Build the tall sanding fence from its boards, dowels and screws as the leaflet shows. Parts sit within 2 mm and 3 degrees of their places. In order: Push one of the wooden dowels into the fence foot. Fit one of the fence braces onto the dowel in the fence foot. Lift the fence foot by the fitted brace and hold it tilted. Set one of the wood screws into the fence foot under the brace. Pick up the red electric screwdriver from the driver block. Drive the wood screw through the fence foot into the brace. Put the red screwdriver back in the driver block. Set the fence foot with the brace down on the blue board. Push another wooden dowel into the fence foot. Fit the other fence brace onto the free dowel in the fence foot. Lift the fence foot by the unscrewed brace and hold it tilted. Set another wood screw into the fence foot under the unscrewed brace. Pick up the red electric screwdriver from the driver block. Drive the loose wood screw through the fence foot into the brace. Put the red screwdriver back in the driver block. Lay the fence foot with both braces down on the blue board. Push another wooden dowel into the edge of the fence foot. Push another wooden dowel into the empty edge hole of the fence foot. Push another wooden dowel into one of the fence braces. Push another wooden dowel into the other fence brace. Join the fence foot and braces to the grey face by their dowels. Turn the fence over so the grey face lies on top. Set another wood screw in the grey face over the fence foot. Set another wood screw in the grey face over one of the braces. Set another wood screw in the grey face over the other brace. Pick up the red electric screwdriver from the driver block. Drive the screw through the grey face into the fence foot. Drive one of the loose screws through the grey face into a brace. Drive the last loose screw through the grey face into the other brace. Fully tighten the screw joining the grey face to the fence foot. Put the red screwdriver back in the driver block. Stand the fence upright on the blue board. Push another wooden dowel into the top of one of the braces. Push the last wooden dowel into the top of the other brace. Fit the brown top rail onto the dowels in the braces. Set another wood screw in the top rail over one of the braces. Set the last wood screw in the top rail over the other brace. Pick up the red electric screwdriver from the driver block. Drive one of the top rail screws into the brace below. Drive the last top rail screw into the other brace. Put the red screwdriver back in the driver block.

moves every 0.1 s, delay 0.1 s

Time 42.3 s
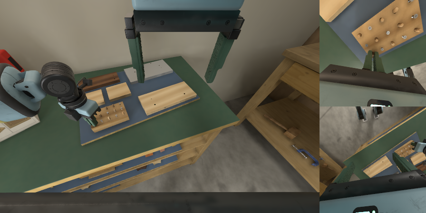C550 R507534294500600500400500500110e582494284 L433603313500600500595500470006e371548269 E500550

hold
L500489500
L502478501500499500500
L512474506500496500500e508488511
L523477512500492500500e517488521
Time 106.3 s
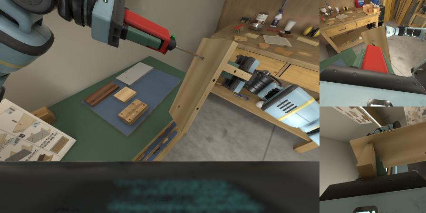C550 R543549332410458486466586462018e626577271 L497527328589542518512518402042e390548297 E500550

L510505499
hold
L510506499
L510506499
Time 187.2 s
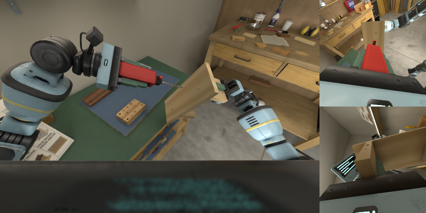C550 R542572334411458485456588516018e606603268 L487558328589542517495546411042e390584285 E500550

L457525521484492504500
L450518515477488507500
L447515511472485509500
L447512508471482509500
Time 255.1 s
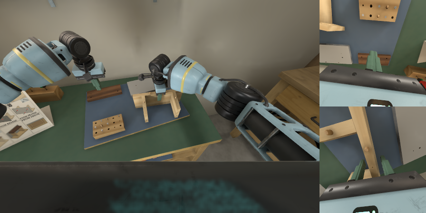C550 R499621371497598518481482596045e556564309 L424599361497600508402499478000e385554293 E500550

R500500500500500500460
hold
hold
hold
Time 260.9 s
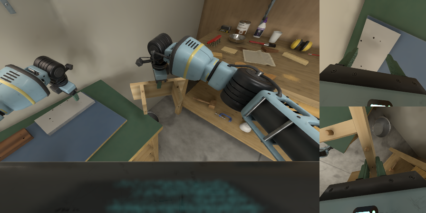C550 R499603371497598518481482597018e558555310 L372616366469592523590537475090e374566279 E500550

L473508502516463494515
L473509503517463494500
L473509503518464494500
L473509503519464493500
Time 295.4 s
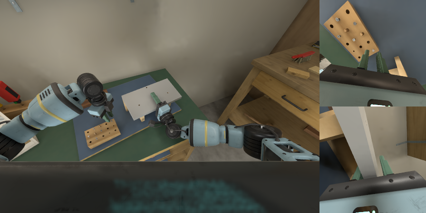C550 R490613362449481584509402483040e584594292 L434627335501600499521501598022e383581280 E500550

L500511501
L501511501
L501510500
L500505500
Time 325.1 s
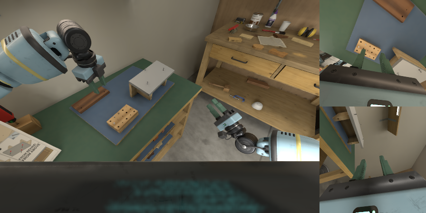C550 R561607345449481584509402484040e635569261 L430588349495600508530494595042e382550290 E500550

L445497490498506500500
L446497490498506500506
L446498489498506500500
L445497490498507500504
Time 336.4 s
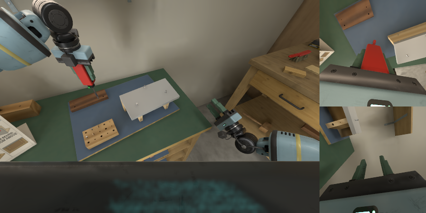C550 R561607345449481584509402484040e635569261 L425577353495600505600505495042e383542292 E500550

L552488509501524503500e534484521
L552490509500523503500e538489521
L552489510500523503500e541491520
L552487511500525503500e543489517
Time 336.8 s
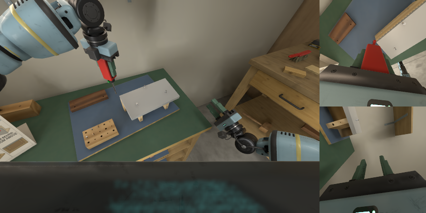C550 R561607345449482584509402484040e635569261 L448573357494600508592509461042e398536302 E500550

L551488511500527504500e545489515
L550486512501530505500e548488512
L548485513501533506500e549487508
L542490514500534506500e545489505
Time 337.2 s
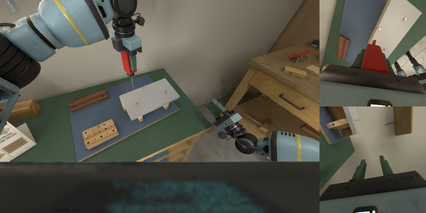C550 R561607345449482584509402484040e635569261 L470568362492599510568513428042e418531308 E500550

L532498514499531506500e538495503
L517502509500519503500e521499501
L505500504e505499499
hold
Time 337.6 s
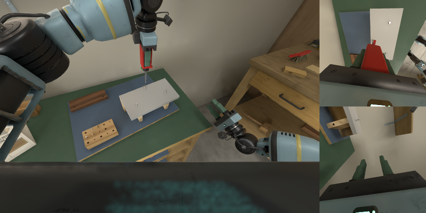C550 R561607345449482584509402484040e635569261 L484566368490599514531516406042e434529310 E500550

hold
hold
hold
hold
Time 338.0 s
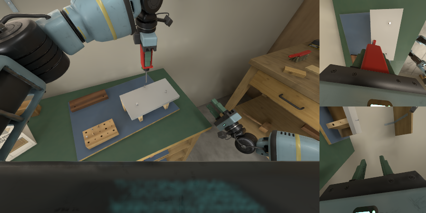C550 R561607345449482584509402484040e635569261 L484567368491599514531517406042e434529310 E500550

hold
hold
L497502498499501501500
L494506498
L494507498
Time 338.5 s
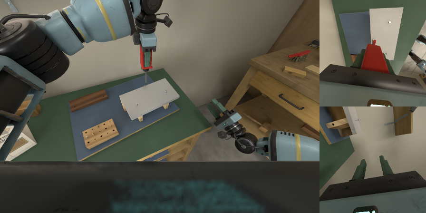C550 R561607345449482584509402484040e635569261 L483567368490599514530516406042e434529310 E500550

L496506499
L498505500
L500505501
L500504501
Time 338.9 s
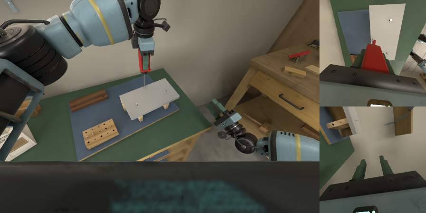C550 R561607345449482584509402484040e635569261 L482571368490599514530516406042e431531310 E500550

L500503501
L499505500
L499507500
L499509501
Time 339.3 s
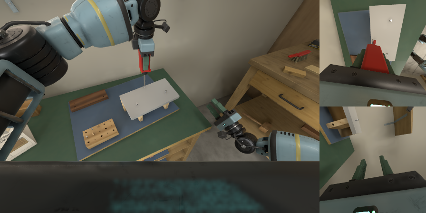C550 R561607345449482584509402484040e635569261 L482571368490598515530517406042e431532310 E500550

L499508501
L498509501
hold
hold
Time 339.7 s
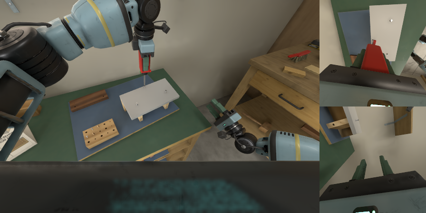C550 R561607345449482584509402484040e635569262 L482572369490598515530517406042e431532311 E500550

L499510502
hold
L499510501
L498510501
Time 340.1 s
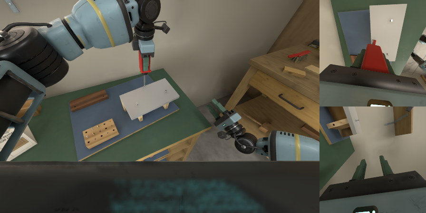C550 R561607345449482584509402484040e635569262 L482572369490598515530517406042e431532311 E500550

L498511501
hold
L499511502498501500500
hold
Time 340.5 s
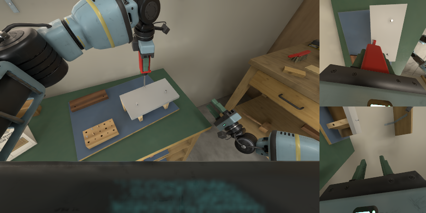C550 R561607345449482584509402484040e635569262 L482572369490598515531518406042e431532311 E500550

L499511501
L499511501
L498511501
hold
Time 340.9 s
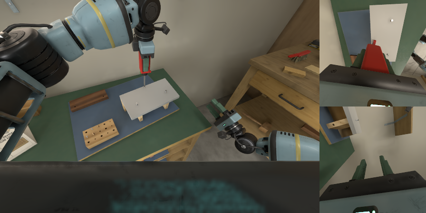C550 R561607345449482584509402484040e635569262 L482573369490598515530517406042e431533311 E500550

hold
hold
L499510501
hold
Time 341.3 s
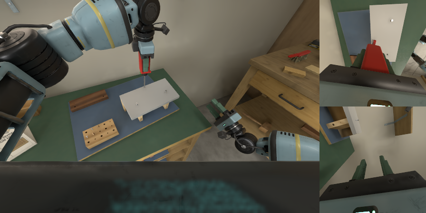C550 R561607345449482584509402484040e635569262 L481573369490598515531517406042e431533311 E500550

hold
L499510501
hold
L499510501
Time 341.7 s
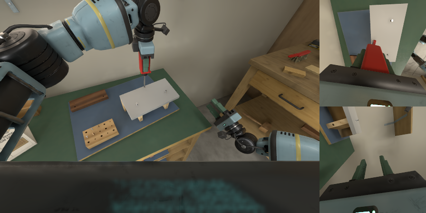C550 R561607345449481584509402484040e635569262 L481573369490598515531517406042e431533311 E500550

L499511501
hold
L498511501
L498512502
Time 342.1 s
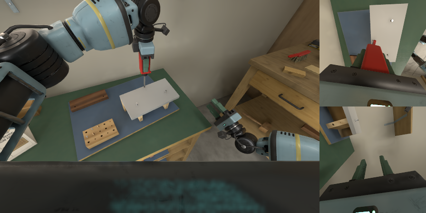C550 R561607345449481584509402484040e635569262 L482574369490598515531517406042e431533311 E500550

hold
hold
L499513501
hold
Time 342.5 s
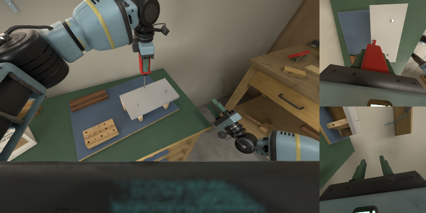C550 R561607345449481584509402484040e635569262 L481574369490598515531517406042e431533311 E500550

L498513502
L498513502
L498514502
hold
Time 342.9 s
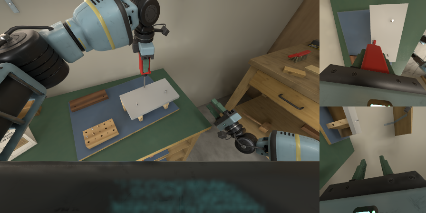C550 R561607345449481584509402484040e635569262 L481574369490598515531517406042e431534311 E500550

L498514502
L498514502
L498515502
hold
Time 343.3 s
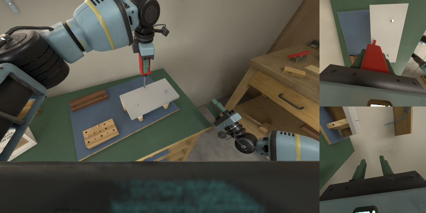C550 R561607345449481584509402484040e635569262 L481575369490598515531517407042e431534311 E500550

L498515502
L498515502
L498515502
hold
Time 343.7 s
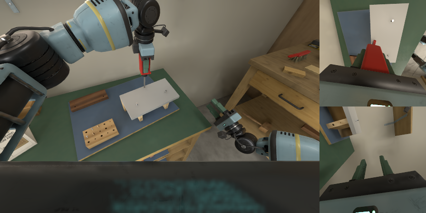C550 R561607345449481584509402484040e635569262 L481575369490598515531518407042e431534311 E500550

L498515502
hold
hold
hold
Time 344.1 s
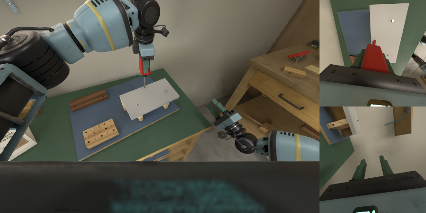C550 R561607345449481584509402484040e635569262 L481575369490598515531518407042e430534311 E500550

hold
hold
hold
L498513502
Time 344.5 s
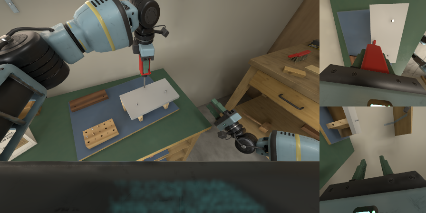C550 R561607345449481584509402484040e635569262 L481575369490598515531518407042e430534311 E500550

hold
hold
hold
hold
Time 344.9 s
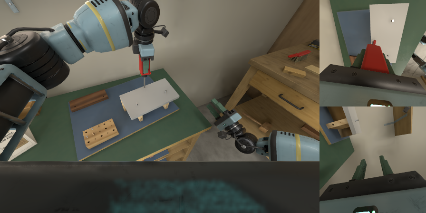C550 R561607345449481584509402483040e635569262 L481575369490598515531517407042e430534311 E500550

hold
hold
hold
hold
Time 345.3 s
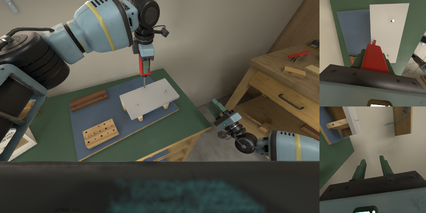C550 R561607345449481584509402483040e635569262 L481576369490598515531517407042e430534311 E500550

hold
hold
hold
hold
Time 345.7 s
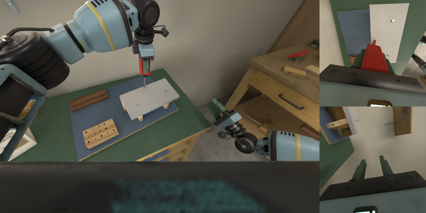C550 R561607345449481584509402483040e635569262 L481576369490598515531517407042e430534311 E500550

hold
hold
hold
hold
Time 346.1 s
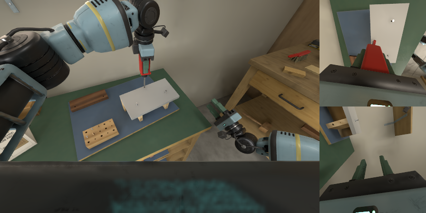C550 R561607345449481584509402483040e635569262 L481576369490598515531517407042e430534311 E500550

hold
hold
L499501500
L500489497498503500500
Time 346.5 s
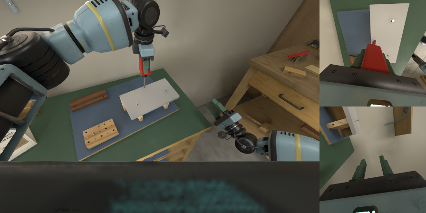C550 R561607345449481584509402484040e635569262 L481576369490598515531517407042e430534311 E500550

L501473491498507501500
L502463484498513502500e498478496
L500475477497525504500e490484496
L496494474496535506500e481494497
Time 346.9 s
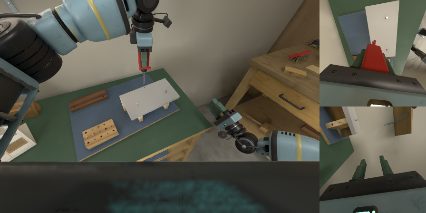C550 R561606345449481584509402483040e635569261 L482564364491599514515516402042e430529310 E500550

L494502474495539506500e478492495
L494502473495539506500e479492495
L495501472495539506500e481495495
L495503472495539507500e482492494
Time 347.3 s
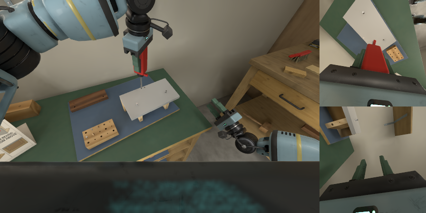C550 R561606345449481584509402483040e636569261 L480564352491599515458509410042e421525307 E500550

L494501472495540507500e483489493
L494503473495539506500e484496494
L494510477495536505500e486505497
L495515482496531505500e488508498
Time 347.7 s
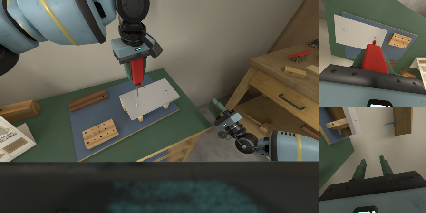C550 R561606345449481584509402483040e635569261 L477565340491599514415499448042e413522305 E500550

L497514490497519503500
L499506497
hold
hold
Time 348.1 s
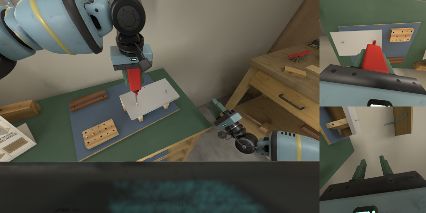C550 R561607345449481584509402484040e635569261 L476569337491599514405495469042e410525304 E500550

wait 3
L498504503
L497508507
L497509507
L498508506501500500500
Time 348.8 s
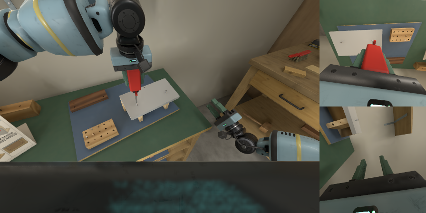C550 R561607345449481584509402484040e635569261 L475571338491599514405495469042e410526305 E500550

L498507503
L499506501
L499505501
L499505501
